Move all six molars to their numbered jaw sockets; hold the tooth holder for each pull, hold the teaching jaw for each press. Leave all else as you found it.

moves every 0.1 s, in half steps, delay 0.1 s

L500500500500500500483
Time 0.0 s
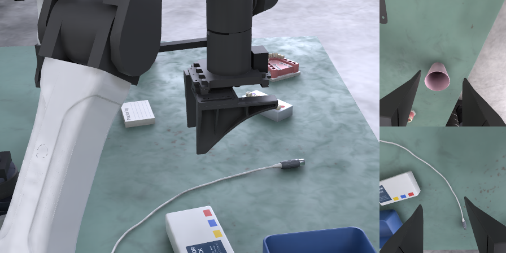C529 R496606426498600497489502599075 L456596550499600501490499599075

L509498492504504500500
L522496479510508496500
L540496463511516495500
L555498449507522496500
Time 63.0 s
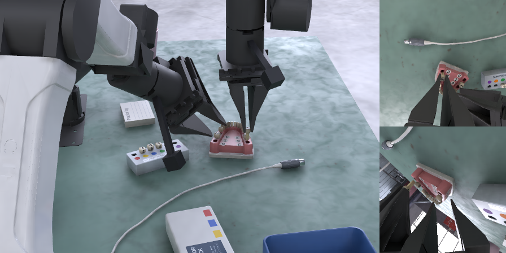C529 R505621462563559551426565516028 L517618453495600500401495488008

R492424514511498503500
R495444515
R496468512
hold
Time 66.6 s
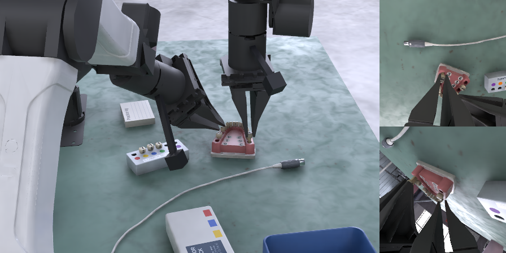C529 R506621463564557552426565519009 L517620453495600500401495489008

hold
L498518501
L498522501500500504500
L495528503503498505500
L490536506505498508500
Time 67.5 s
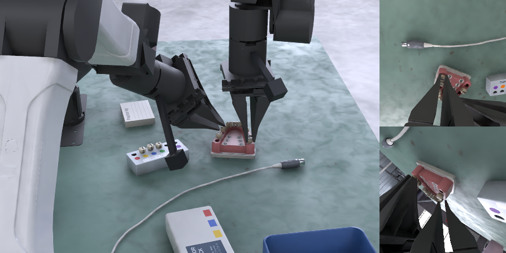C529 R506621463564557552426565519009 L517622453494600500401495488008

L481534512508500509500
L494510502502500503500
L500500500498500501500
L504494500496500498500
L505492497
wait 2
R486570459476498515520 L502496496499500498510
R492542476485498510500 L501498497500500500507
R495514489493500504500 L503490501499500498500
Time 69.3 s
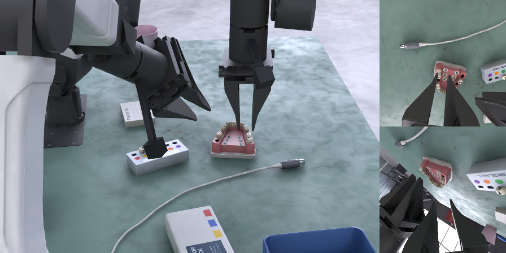C529 R497610455559558556422559521026 L515617452493600500400493505018

R419486393510498512500 L485494495496560500500
R415490383510498512500 L481496496497566502500
R412494378507498512500 L479498497497572502500
R414496382507498512500 L478498495496578500500
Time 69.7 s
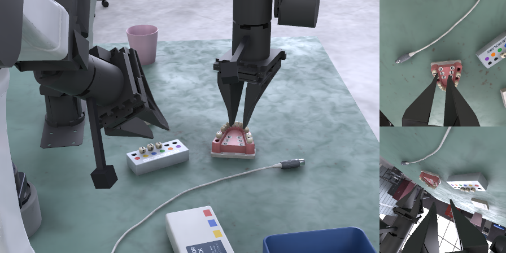C529 R481607435553559561417551523026 L512615452493600500411494544018

R426496393506498510500 L476498496496582500500
R442496411505498508500 L475498494496588500500
R458498430502500506500 L473498495496592500500
R479500459 L473498498497594499500
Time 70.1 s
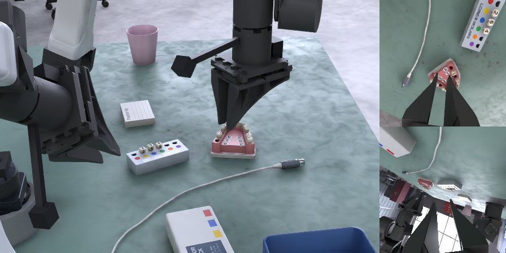C529 R467606416547559566413543523026 L507615451494600500449497586018

R494500480500500500500 L469496500496598498500
R500500493500500500500 L469496500496598498500
L468496501494600499500
R501500497 L468498501496602500500
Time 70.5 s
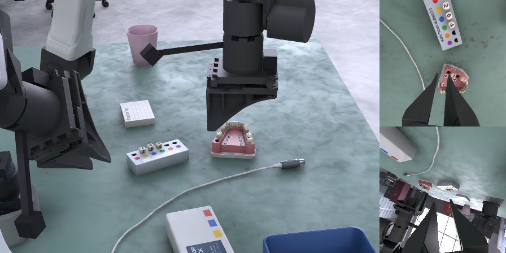C529 R465605413546559566413543523026 L501614451494600501512500599018

L467498500497604499500
L468498501496602498500
L467498504494602499500
L469498503496600500500
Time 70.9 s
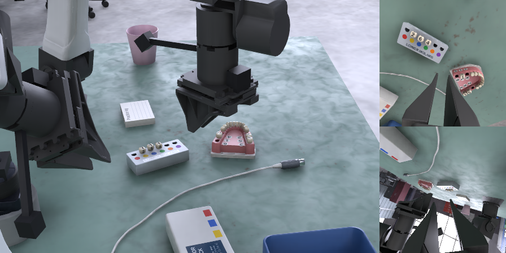C529 R465605413547559566413543523026 L495615451495600502573502568018

L468500501497598499500
R502502499 L468502501497598499500
L469502503496594500500
R500504500 L473504503496588500500
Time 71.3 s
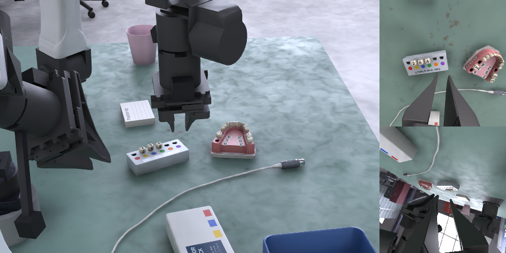C529 R466605413547559565413543523026 L489615452496600503600504508018

R500506500 L473504503497584499500
R500508500 L473506503498582501500
R501512497 L475506502498576501500
R502514499497500499500 L478506502498570501500
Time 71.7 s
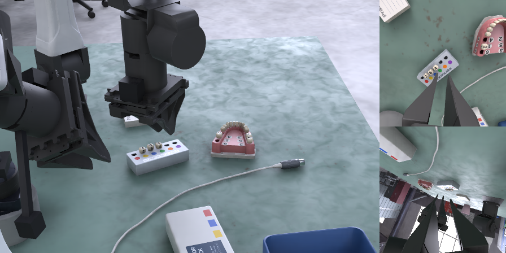C529 R465606414547559566413542524026 L484616452496600503588505453018

R502516499 L481506503498564501500
R502516499 L485506502497556499500
R502514499 L485508502497550499500
R500514500 L488508503500542500500
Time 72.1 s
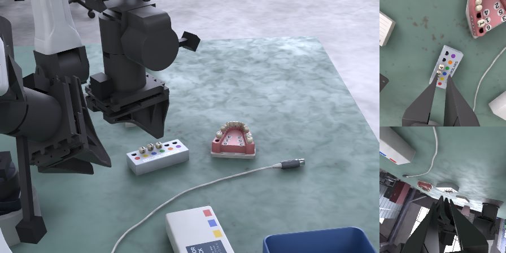C529 R466607413547559565413543523026 L481617453496600503565505424018

R502514499 L489512502500532500500
L494520502500518500500
L497526502501508502500
L498518501
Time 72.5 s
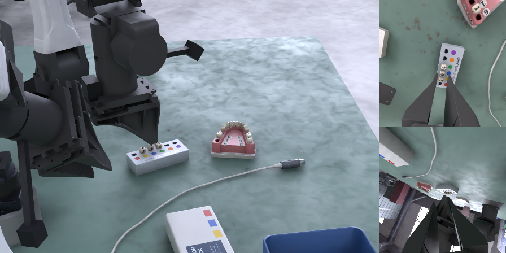C529 R466609414547559565413543523026 L479620453496600504547505412018

hold
hold
L499504503498496501500
L499504503496490500500
hold
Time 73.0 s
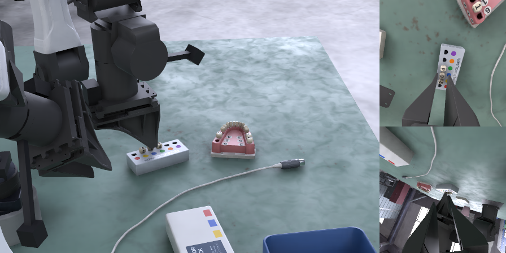C529 R466609414547559565413543523026 L479621453496600504547505412018

L499500503496494498500
hold
hold
hold
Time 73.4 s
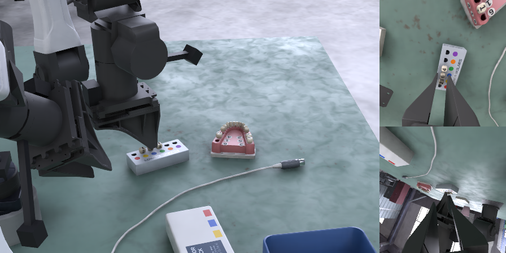C529 R466609414547559565413543523026 L479622453496600502550503414018

L501506502500498500500
L502510503
L502512506
L500514504501498502500
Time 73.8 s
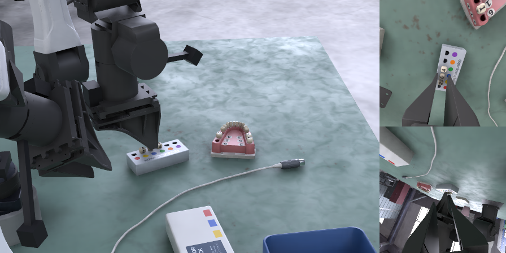C529 R466609414547559565413543523026 L479622453497600501551503414018

hold
hold
hold
L499504503501498502482
hold
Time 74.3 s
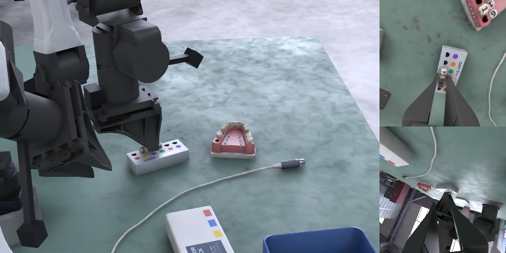C529 R466609414547559565413543523026 L479623453497600501551503414018

L499504503
hold
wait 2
R500504493 L502500499500494500500
R499502487500502500500 L502498496500488500500
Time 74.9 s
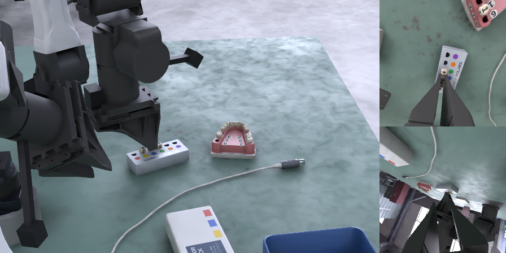C529 R465609413547559565413543523026 L479623453497600502551503414008

R500500481 L503498493499482498500
R500500481 L503498493501480497500
R498502482 L503496493501476497500
R498502482 L504496491501474497500
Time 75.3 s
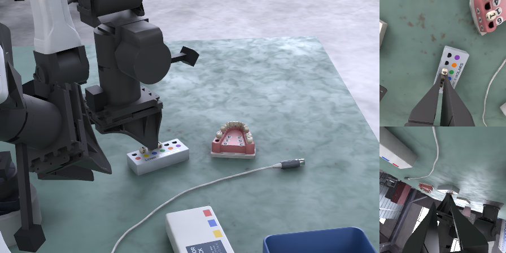C529 R465608411547559565413542524026 L479623453497600502561503421008

R498502482 L504498491499472498500
R499502484 L504498491499468498500
R500504486 L504498491501466497500
R500504486 L503498489501464497500
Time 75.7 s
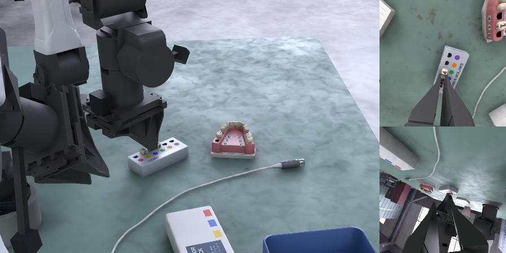C529 R465608409547559566413542524026 L479623453497600502573504432008

L504498488500460496500
R500504488 L505498490500458496500
R500504488 L505498490501456497500
R500502488 L507498489501454497500
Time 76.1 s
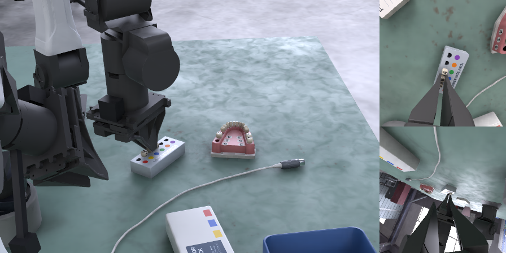C529 R465609408547559566413542524026 L478623452497600502590504457008

R501502490 L507498489500452496500
L506498491500450496500
L507498493501448497500
R499504491 L509498492501448497500
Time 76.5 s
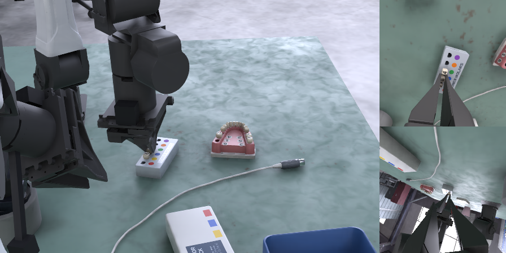C529 R465608407547559566413542524026 L478623451498600502599503488008

L509496492502446496500
R502502492 L507496493503444498500
L509496492503444498500
L509496492501444497500
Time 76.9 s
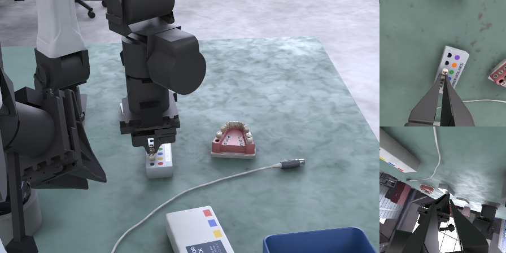C529 R464608407547559566413542524026 L479623449497600503597502524008

R500502493 L510496494501442497500
L511498495503442498500
L511498495503442498500
L508498495503442498500
